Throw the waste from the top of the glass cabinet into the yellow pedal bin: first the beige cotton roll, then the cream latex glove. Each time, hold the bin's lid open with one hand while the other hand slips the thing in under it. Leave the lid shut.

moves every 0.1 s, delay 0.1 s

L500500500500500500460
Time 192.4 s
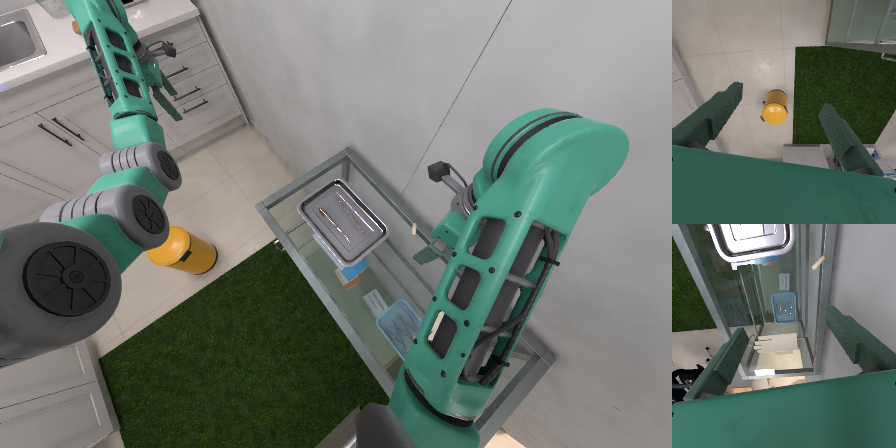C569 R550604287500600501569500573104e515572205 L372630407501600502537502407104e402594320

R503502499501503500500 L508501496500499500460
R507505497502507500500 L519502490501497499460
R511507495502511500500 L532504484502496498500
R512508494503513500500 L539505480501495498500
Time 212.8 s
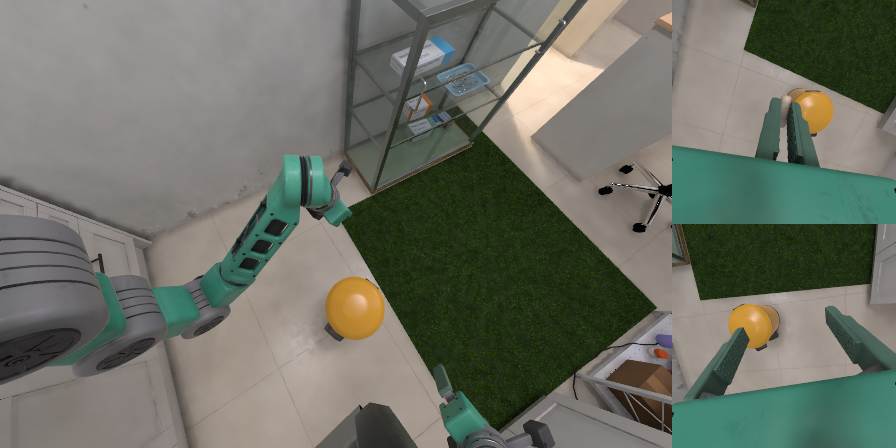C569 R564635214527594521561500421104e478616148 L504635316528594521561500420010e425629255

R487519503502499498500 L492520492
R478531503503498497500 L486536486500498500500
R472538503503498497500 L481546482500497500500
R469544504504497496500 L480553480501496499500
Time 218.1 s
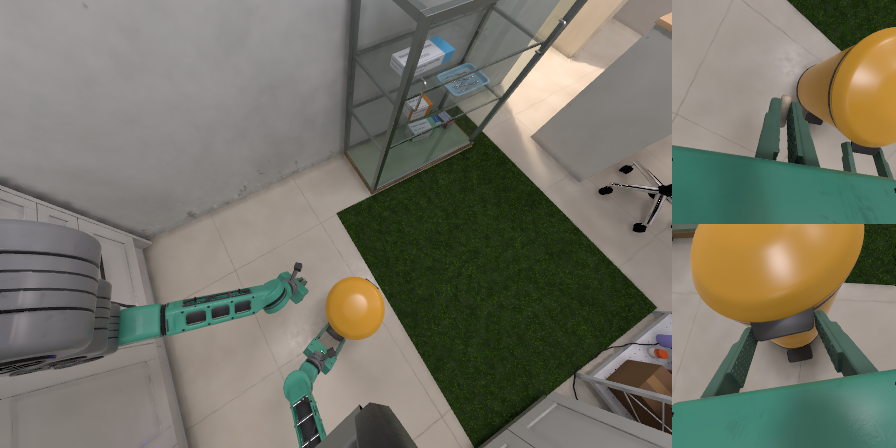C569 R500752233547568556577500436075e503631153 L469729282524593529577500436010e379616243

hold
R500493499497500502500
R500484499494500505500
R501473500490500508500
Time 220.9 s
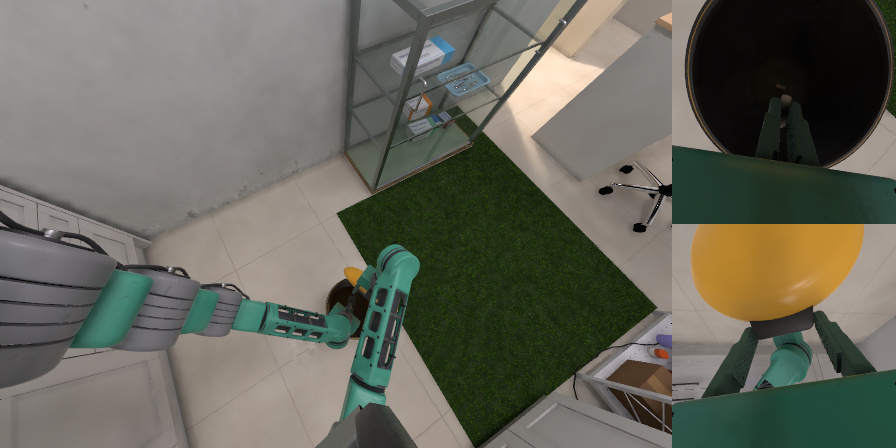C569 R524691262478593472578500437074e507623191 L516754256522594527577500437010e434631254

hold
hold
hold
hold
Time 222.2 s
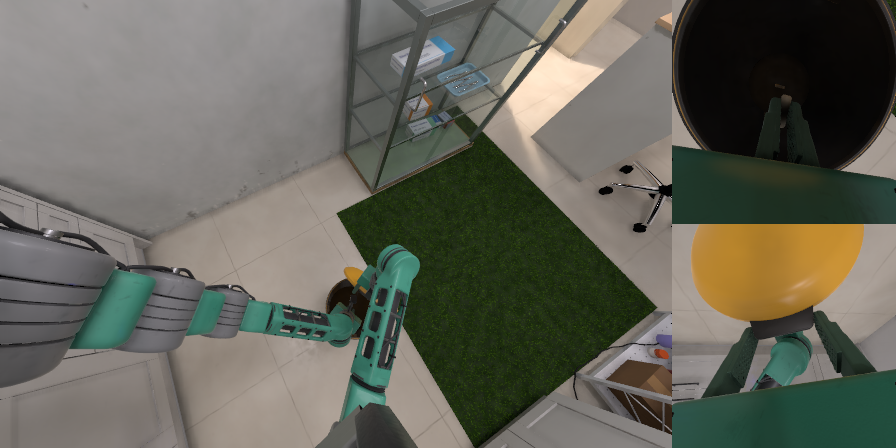C569 R524691262478593472578500437074e507623191 L517756256522594527577500437010e436631253

L501500499500500500540
L501500499500500500540
L501500500500500500539
hold
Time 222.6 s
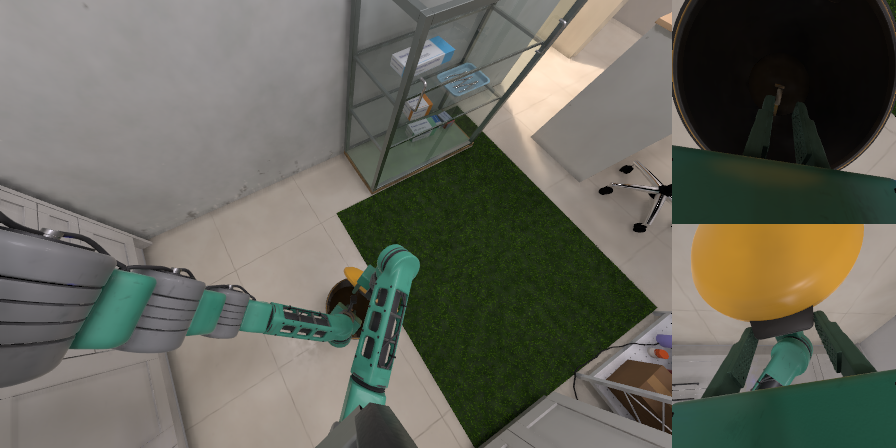C569 R524691262478593472578500437074e507623191 L517756256522594527577500437028e436631253

hold
hold
hold
hold
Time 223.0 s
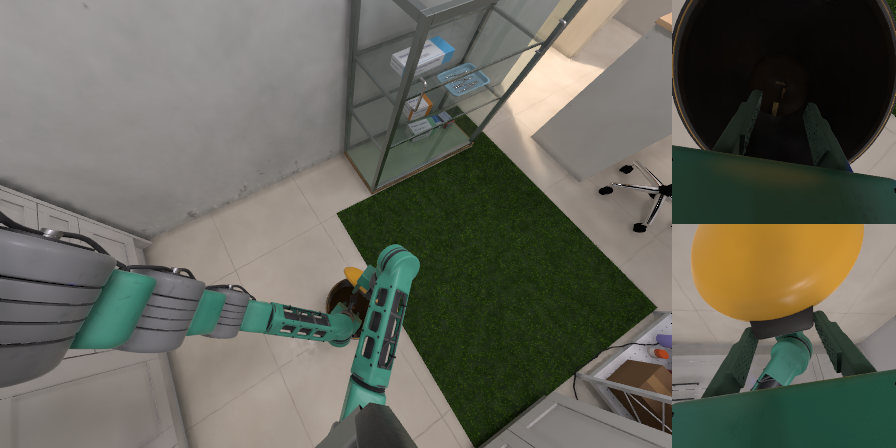C569 R524691262478593472578500437074e507623191 L517756256522594527577500437054e436631253

hold
L497490499501500499500
L494479499502500498500
L487466500503500497500
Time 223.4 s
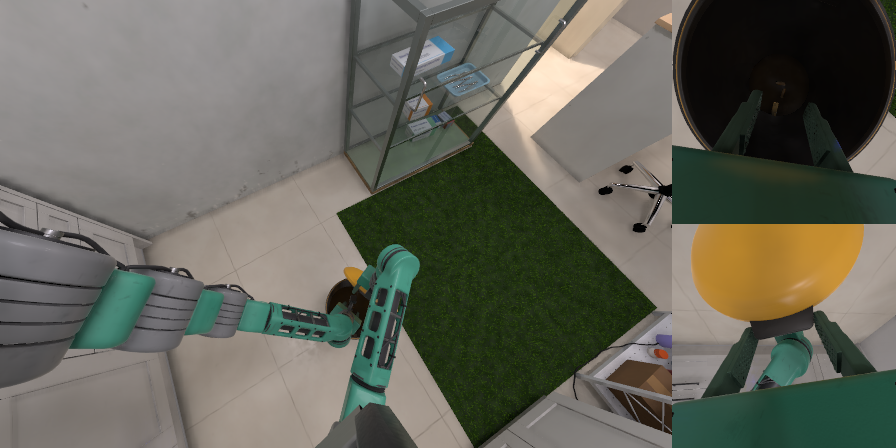C569 R524691262478593472578500437074e507623191 L516752256523593528577500437054e431632254

L482458502504500497500
L474455507504500497500
R500503498 L467458513503500498500
R497505494503501498500 L459469522
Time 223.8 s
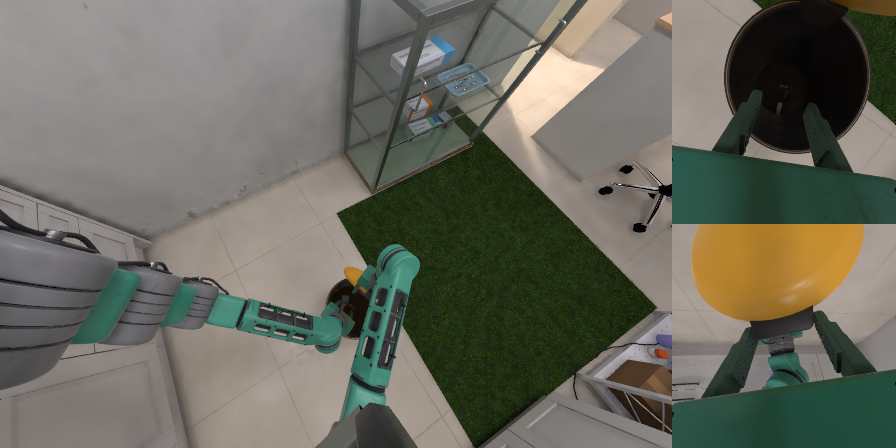C569 R524691262478593472578500437074e507623191 L508737257526591531577500436054e416631258

R492509488506501496500 L455478527
R485516480510501493500 L452484531500500501500
R480522473512501490500 L452485532499500501500
R477527470514501489500 L456481533499501501500
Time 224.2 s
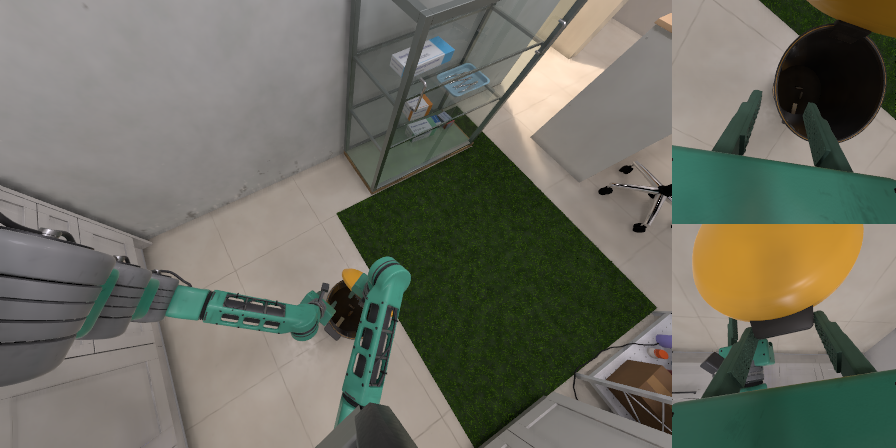C569 R520694257485597481578500437074e503627182 L491729268526591531577500436054e395626261

R478530471516501487500 L460474535499501502500
R480532473516500487500 L471465534499502502500
R482534475516500486500 L480457533499502501500
R484535478515500486500 L491451529500503501500
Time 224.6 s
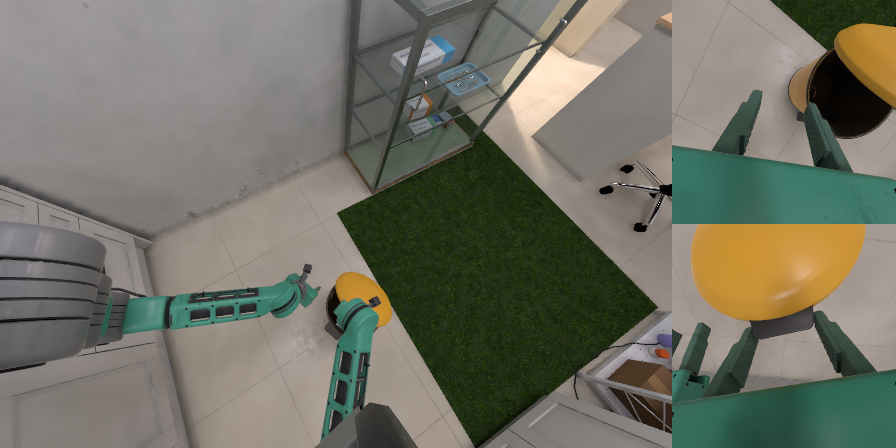C569 R510707245502600504577501436074e495629151 L476715282525593528575499434054e378616244

R486537479515500486500 L499448526500503501500
R488538482515500486500 L507446523500504501500
R490540483516500485500 L512445521500504501500
R492541485515499485500 L515445518500504501500
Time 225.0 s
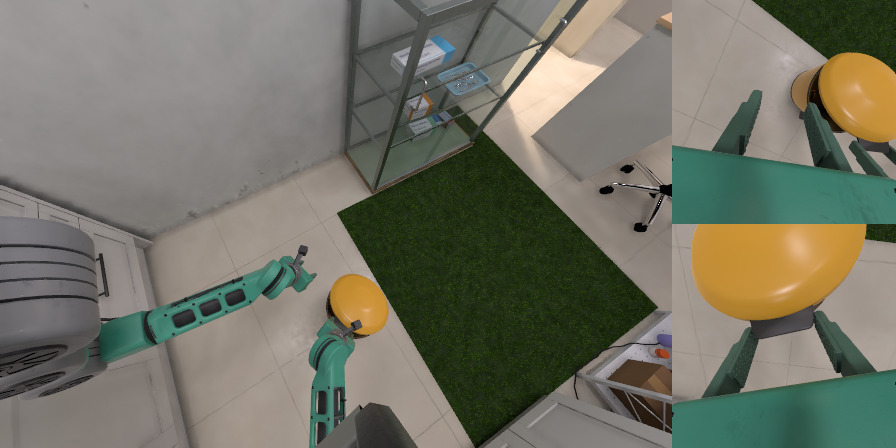C569 R504719239517596523577501436074e497627137 L476697290525593526572500431054e378613234

R494543487515499485500 L517445518500504500500
R496544490514500486500 L517444517500504500500
R497543492514500486500 L516445517500504501500
R499537495512500488500 L516445517500503501500
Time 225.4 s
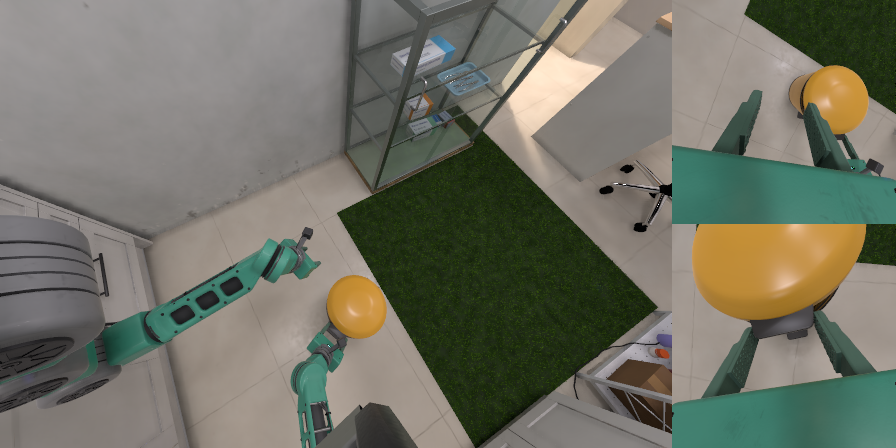C569 R501736234533584542577501437074e506626135 L481676296526593524568500427054e384615231

R501530497509500490500 L516445517499503501500
R502524498507500492500 L516444516499504500500
R502520499505500493500 L516445517499504500500e535512518
R503516499504500495500e491505521 L516448516500504501500e536509521
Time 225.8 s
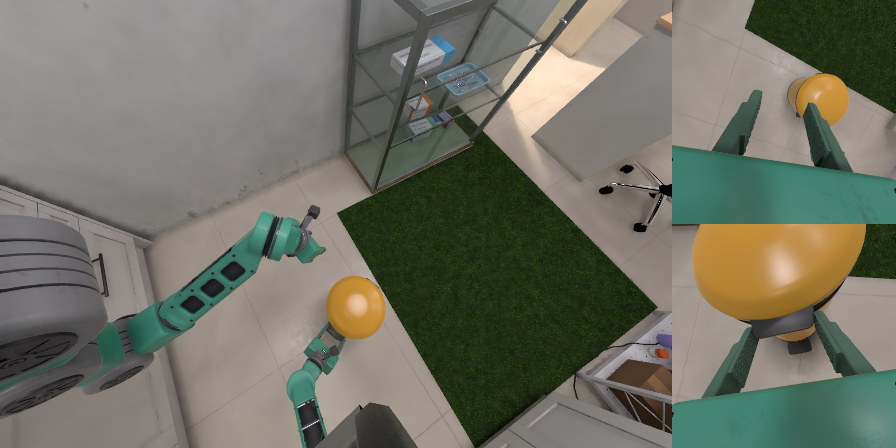C569 R500747233542573554577501437074e507629145 L487655302527594522565500424054e394620234

R503512500503500496500e492505517 L514453514500503501500
R503508500 L511463510499503501500
L508472508
L505486505500501500500
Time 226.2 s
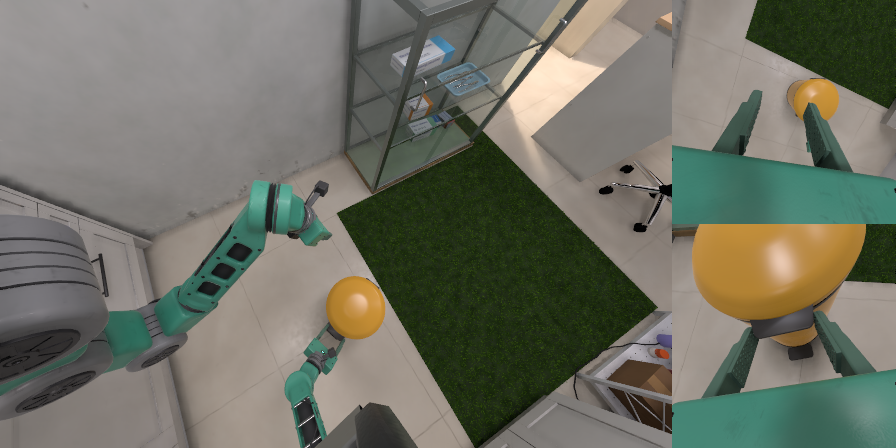C569 R500751233545569557578501437074e504631152 L492637307527594521561500421054e409623244

hold
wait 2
R502500500499501499524
hold
hold
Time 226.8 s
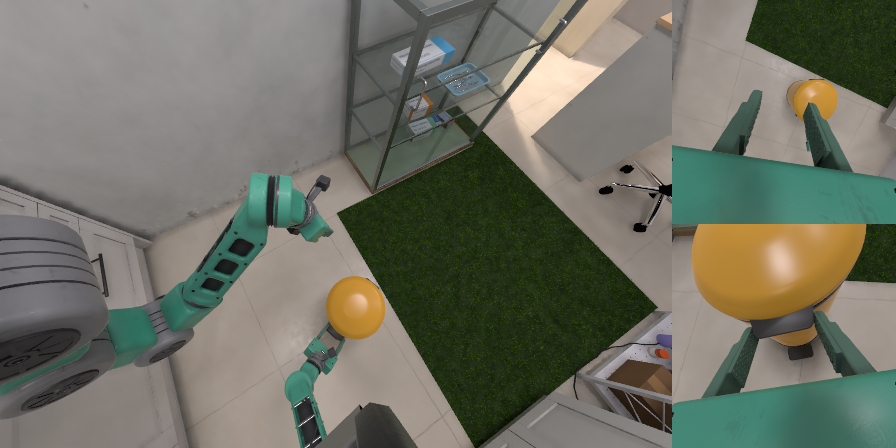C569 R500751233545569557578501437074e504631152 L492635307527594521561500421054e410623244

hold
hold
R501500500500500499500
L500500500
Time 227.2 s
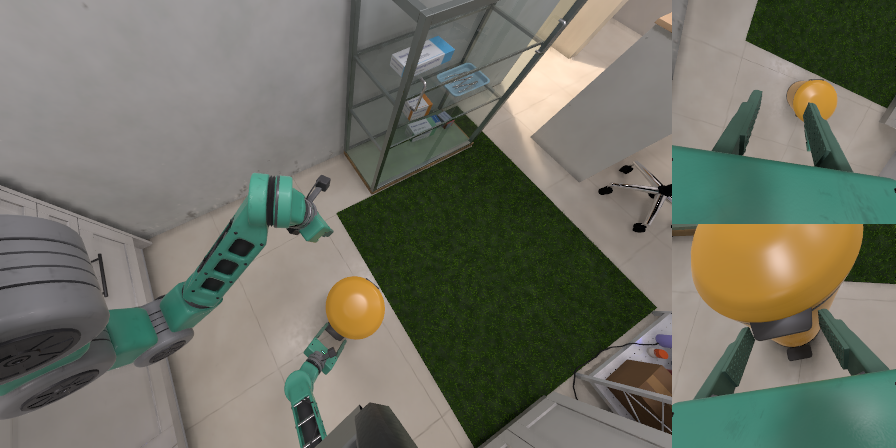C569 R501751233546569556577500436090e504631152 L492635307527594521561500421054e410623244

hold
hold
hold
R495493494
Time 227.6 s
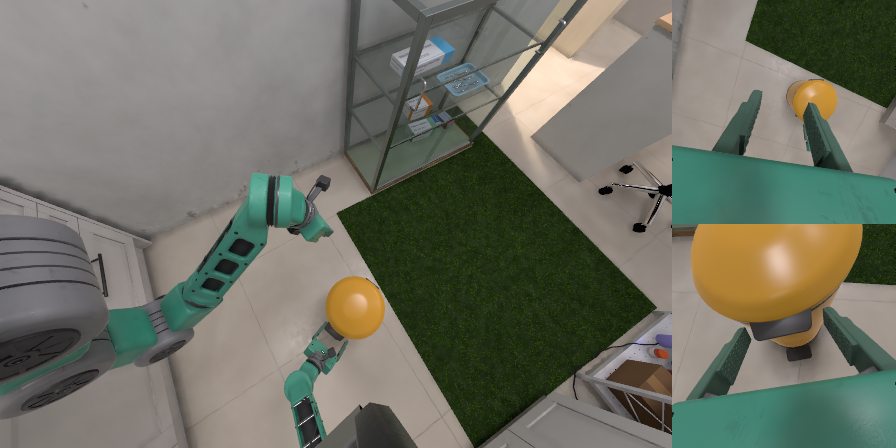C569 R501751233546569556577500437098e504631152 L492635307527594521561500421054e410623244

R492483488
R495470482499501501500
R504460480498502502500
R517452485497502503500
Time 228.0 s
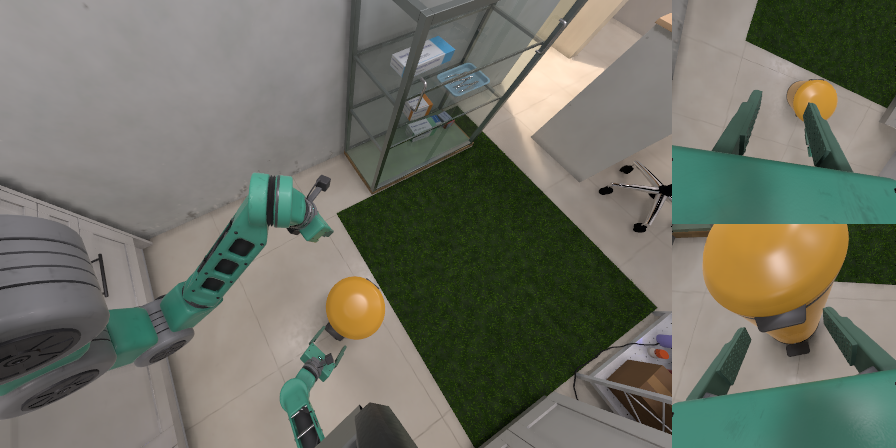C569 R499743228546570555577500436098e510629147 L492635307527594521561500421054e410623244

R527450490496503504500
R532449494496503504500
R532448494496503504500
R533448494496503504500
